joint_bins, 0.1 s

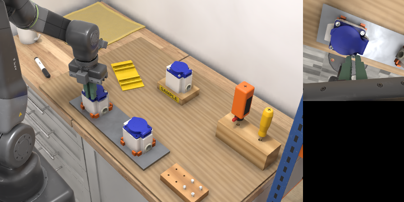R joints -26 19 113 0 48 0, 381 82 120, 0 0 -100, 43 -90 0, 8. Torso joints 487. Base. Camera -133 -793 991, 49 56 -67, 75 -66 1

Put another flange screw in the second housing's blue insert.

128 129 129 128 126 128 11 128 128 128 128
